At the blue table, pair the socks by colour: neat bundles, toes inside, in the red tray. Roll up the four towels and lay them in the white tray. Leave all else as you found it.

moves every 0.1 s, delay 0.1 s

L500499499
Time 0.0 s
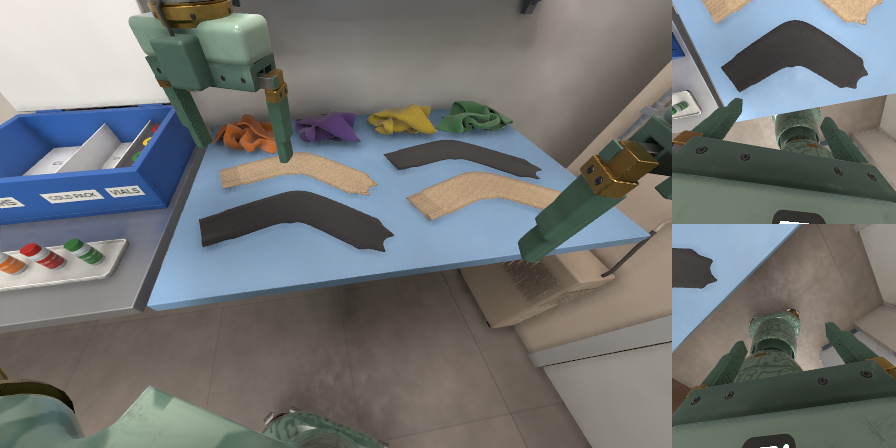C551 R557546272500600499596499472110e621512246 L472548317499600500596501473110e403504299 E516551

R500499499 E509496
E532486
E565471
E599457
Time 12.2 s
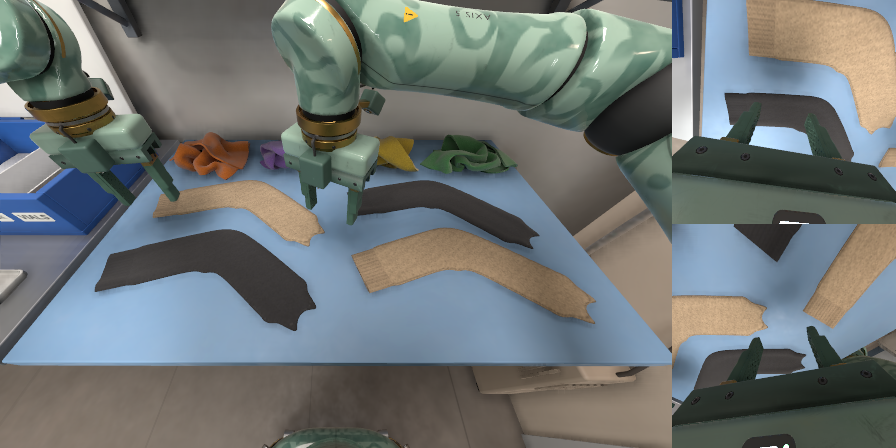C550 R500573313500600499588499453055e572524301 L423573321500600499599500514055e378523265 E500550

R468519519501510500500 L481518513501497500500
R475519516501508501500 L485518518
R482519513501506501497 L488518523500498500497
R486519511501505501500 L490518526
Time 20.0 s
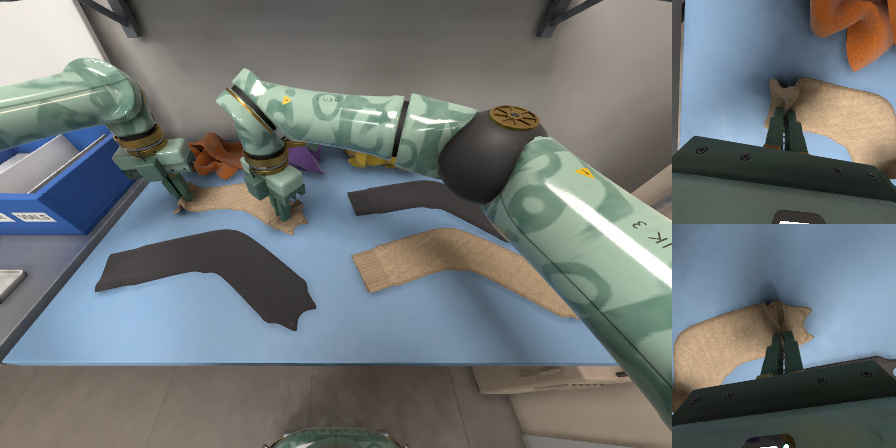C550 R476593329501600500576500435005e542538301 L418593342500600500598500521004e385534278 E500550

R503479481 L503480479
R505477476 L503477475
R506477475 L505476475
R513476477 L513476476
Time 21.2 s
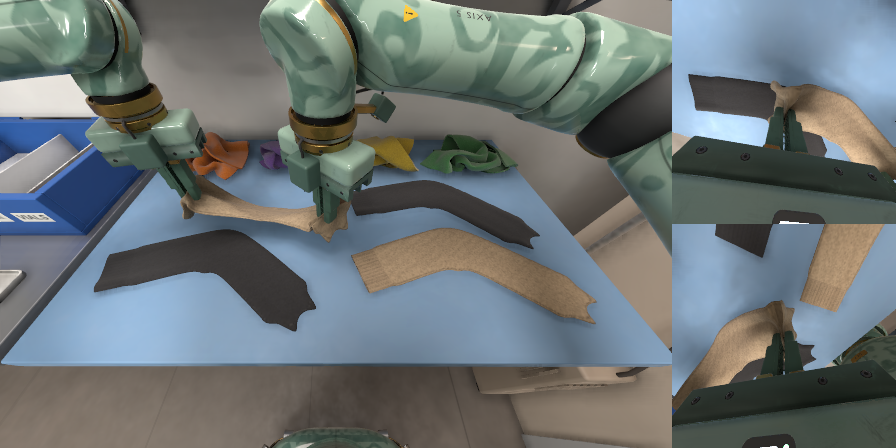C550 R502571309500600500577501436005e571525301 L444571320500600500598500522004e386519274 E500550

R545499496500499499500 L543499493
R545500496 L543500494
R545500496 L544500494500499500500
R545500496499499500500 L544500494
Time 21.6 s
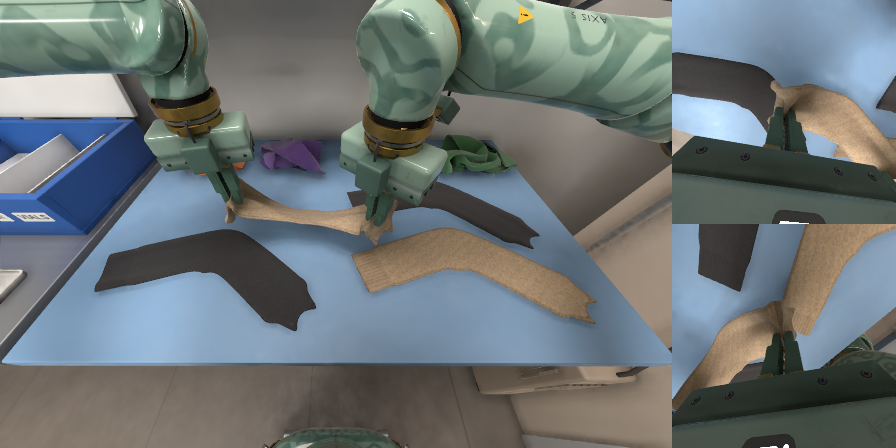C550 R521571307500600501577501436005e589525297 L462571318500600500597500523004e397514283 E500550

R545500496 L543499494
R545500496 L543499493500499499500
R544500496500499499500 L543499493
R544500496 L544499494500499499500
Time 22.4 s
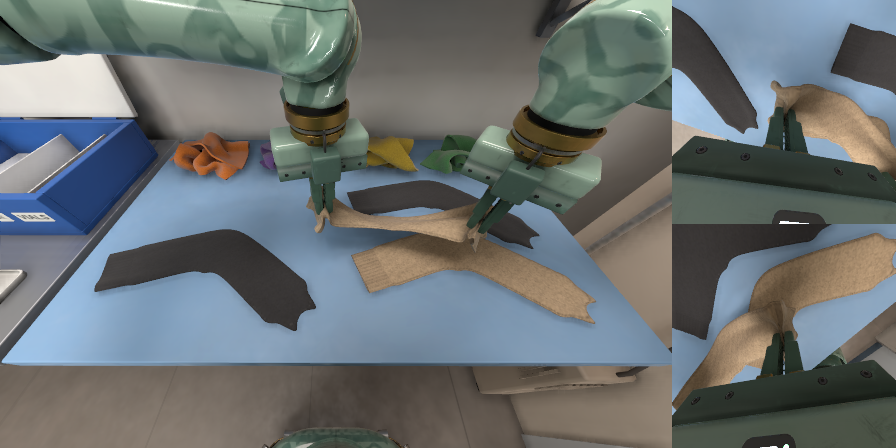C550 R558571304499600500578501438005e622527275 L499571313500600500597500525004e428508294 E500550

R544500496 L543500494501499499500
R544499496500499500500 L543499494500499499500
R545499495 L543499494
R545499495500499499500 L543500494500499500500
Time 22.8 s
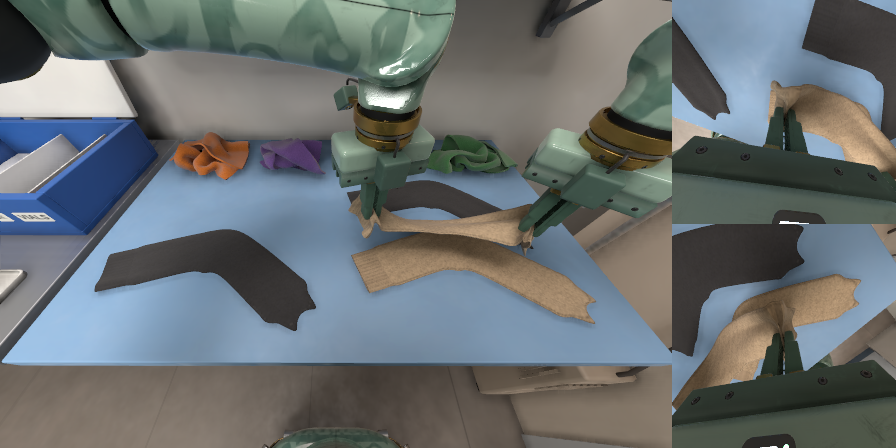C550 R577571302499600500579501439005e632529261 L518571311500600500596500527004e446507295 E500550

R541500496 L540500494
R526500498 L525499496
L509499499
hold
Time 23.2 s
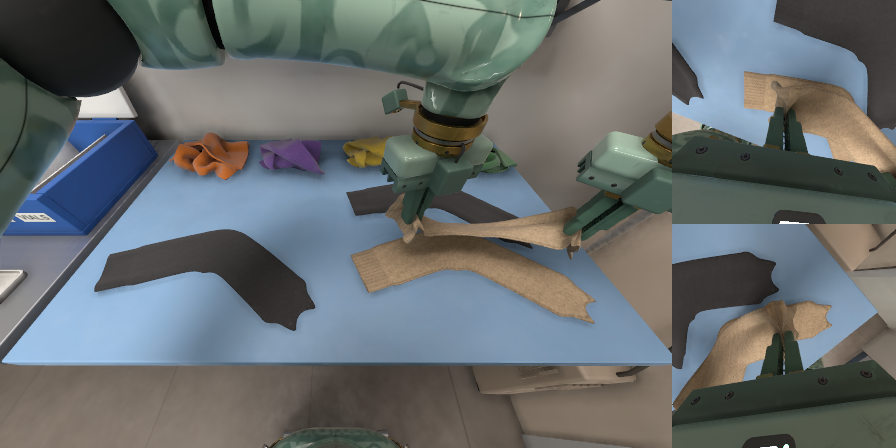C550 R590571301499600500580501440005e637533249 L531571309500600500596500527004e461508293 E500550

hold
R500499499
hold
hold
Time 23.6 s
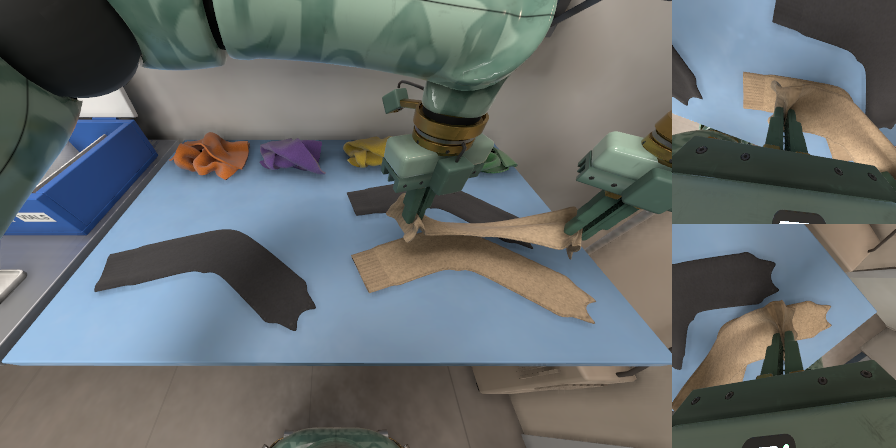C550 R590571301500600500580500440005e637533249 L531571310500600500596500527004e461508293 E500550

hold
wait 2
R501506503500500500508 L499506502500500500509
R501513506500500500490 L500513505500500500490
R502517507 L500516507
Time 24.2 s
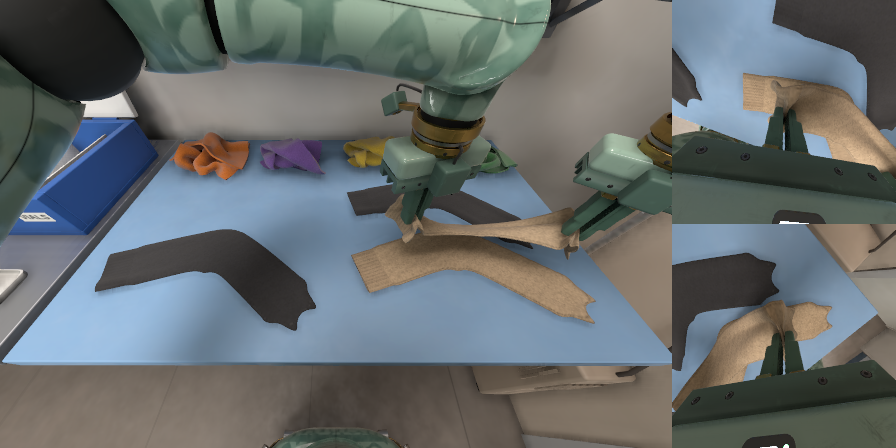C550 R591573302500600500580500440005e637533249 L531573310500600500596500527005e461509294 E500550

R502516506 L500516507501500500500
R502515506501500500500 L500515506
R501515505 L500515505
R501513500 L500513500
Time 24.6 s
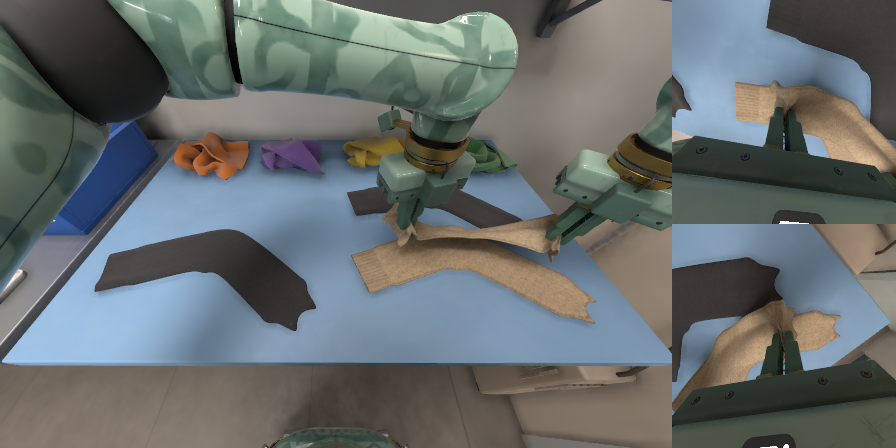C550 R591580305500600500580500440005e637535250 L531580313500600500596500527004e462513296 E500550

R501511494 L500512494
R501510490 L500510490
R500510490 L499510490
R500510490 L499510491
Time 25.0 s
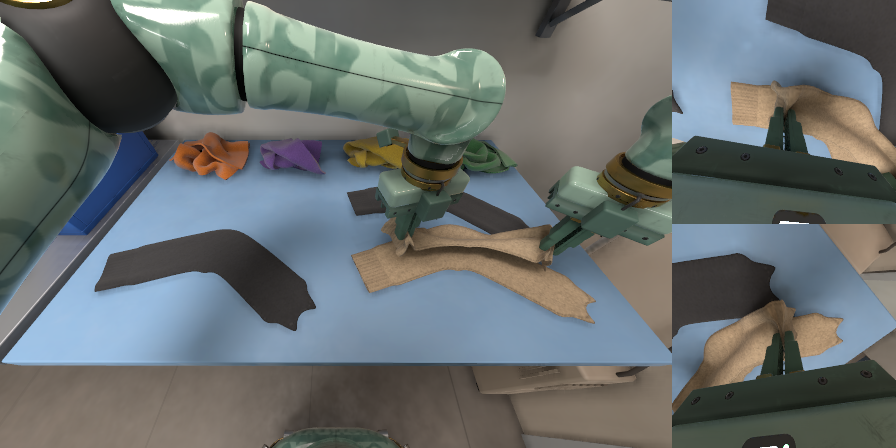C550 R592585302500600501580500440005e638537248 L531585311500600500596500527004e462516296 E500550

R500510491 L499510491
R500508492 L500508491
R499507492 L499507492
R498506493 L499506493
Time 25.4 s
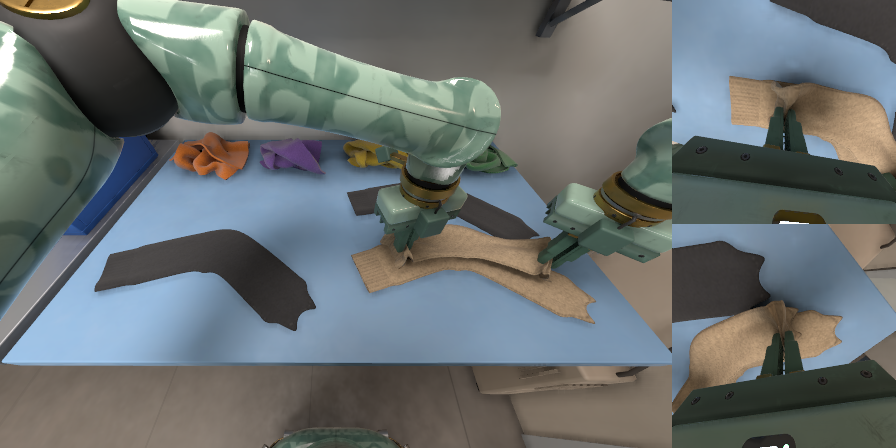C550 R592589299500600500580500440005e639538245 L531589307500600500596500527004e462517297 E500550

R498506493 L499506493
R499505493 L499505493
R499505493 L499505493
R499503495
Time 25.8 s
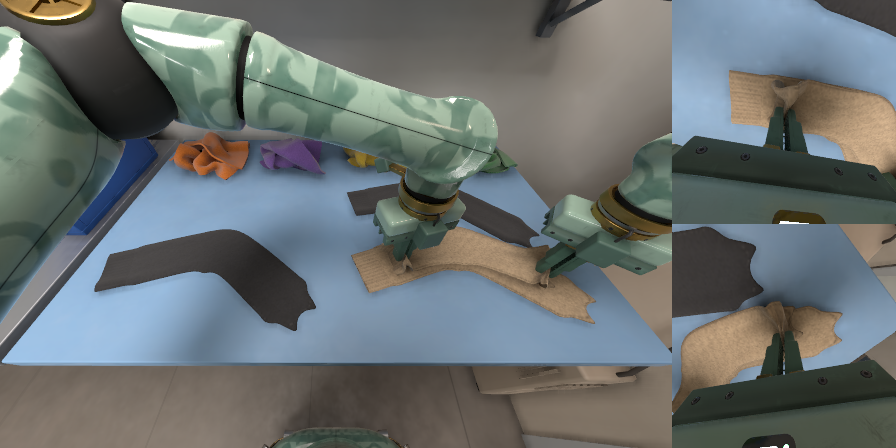C550 R591592296500600500580500440005e639539243 L531592305500600500596500527004e461517297 E500550

hold
hold
hold
L500500499
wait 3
R498501495500500500508 L499501497500499500500
R496502490500500500490 L500501495
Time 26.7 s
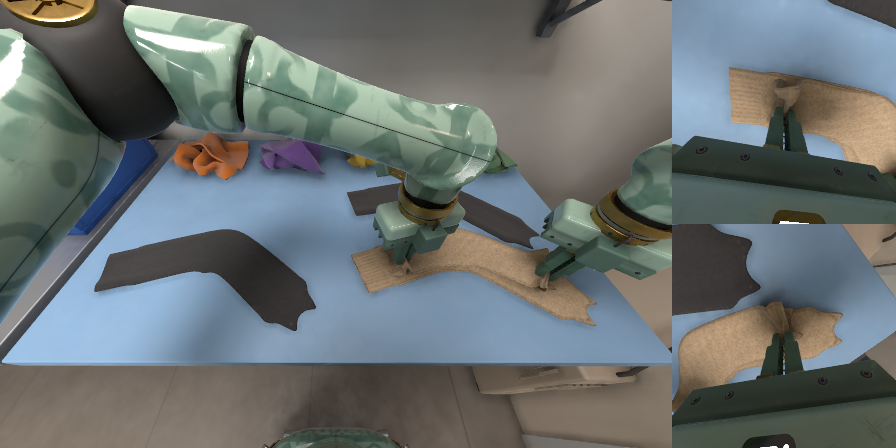C550 R591592295500600500580500440005e640540242 L531592304500600500596500527004e461518297 E500550

R496502487 L500501494
R497501488 L500501494
R498502492 L500503496
R499503497 L500504498
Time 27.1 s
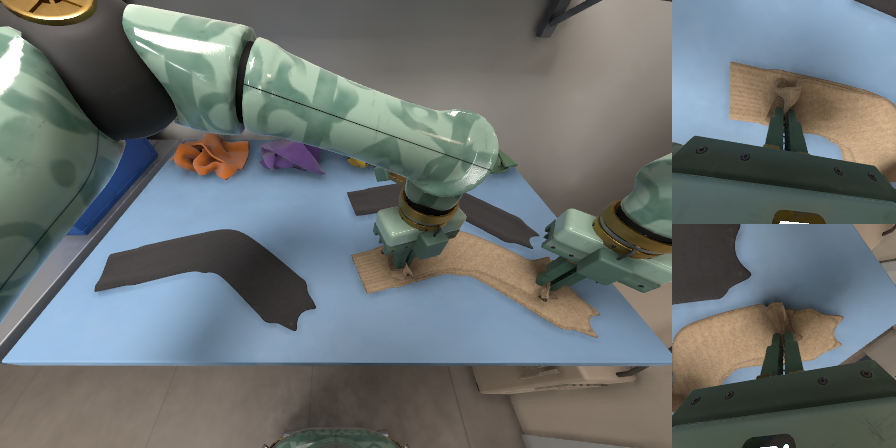C550 R590593291500600501580501440005e640540239 L531593302500600500596500528004e462517297 E500550

R499504499 L500504499
R500504500 L499504500
hold
hold
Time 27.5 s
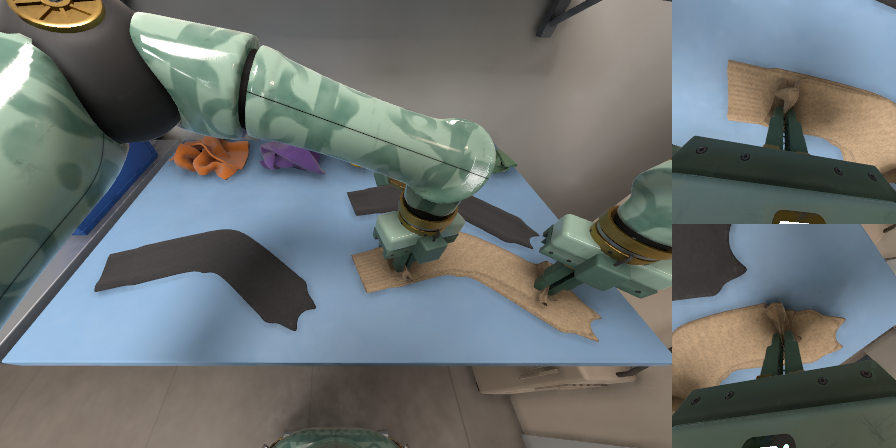C550 R589595290500600500580500440005e640541239 L531595301500600500596500528004e462518297 E500550

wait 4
L500499500
hold
hold
R499500499
hold
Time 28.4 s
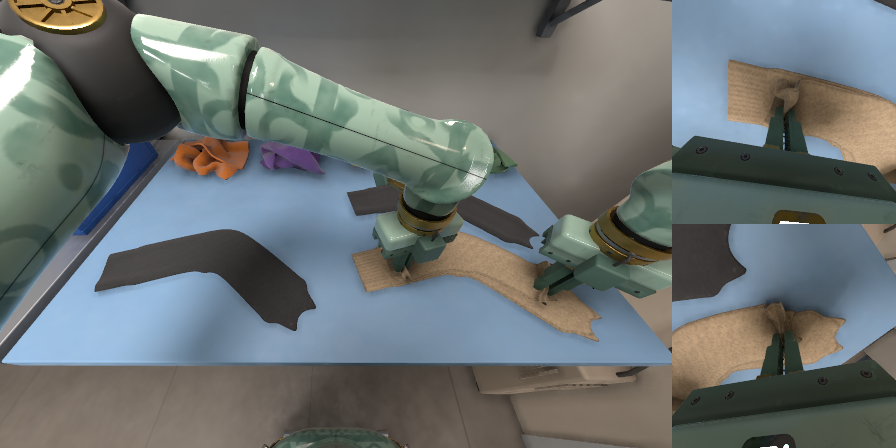C550 R589595290500600500580500440005e640541239 L531595302500600500596500528004e462518297 E500550

hold
L500501500
hold
R500500500
hold
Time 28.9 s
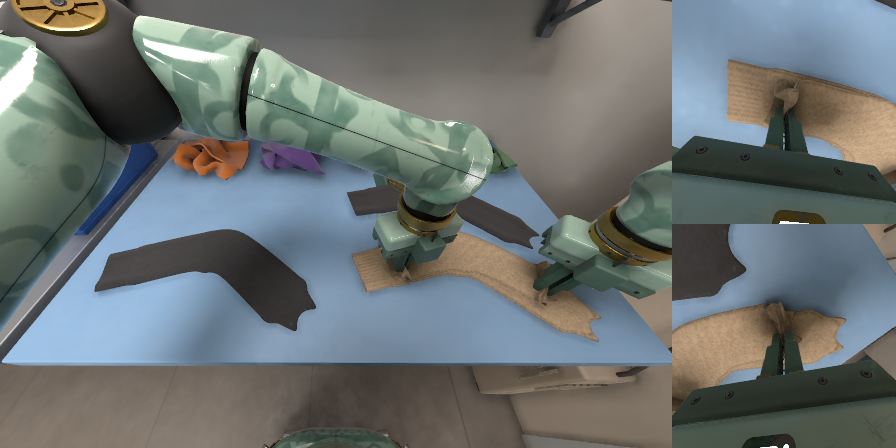C550 R589595290500600500580500440005e640541239 L531595302500600500596500528004e462519297 E500550

R500500499500500499510 L499500499500500500510
R501500498500500499508 L498500499500500500508
R503500497500500500510 L497500499500500500505
R504500497 L496500498
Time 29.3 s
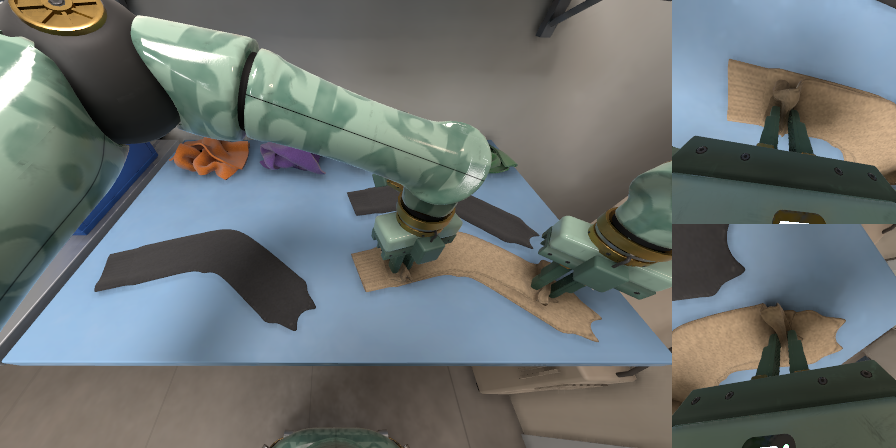C550 R590595290500600500580500440016e640541239 L530596302500600500596500528016e462519297 E500550

R503500497500500500508 L496500498500500500508
R503500497 L495501498
R503500497500500500507 L495501499500500500507
R504500497 L496500498
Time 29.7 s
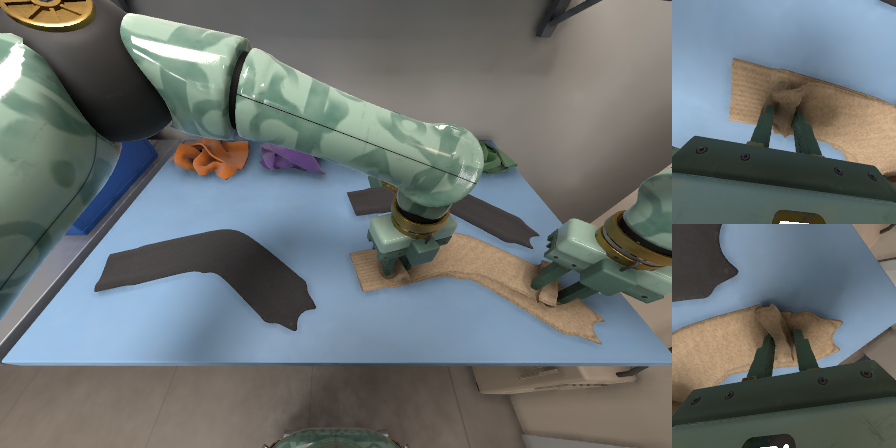C550 R591595289500600500580500440035e641541237 L528596301500600500596500528034e460518298 E500550

R504500497500500500508 L496500498500500500508
R503500497 L495500498
R503500497500500500508 L495500499500500500508
R503500497 L495500499
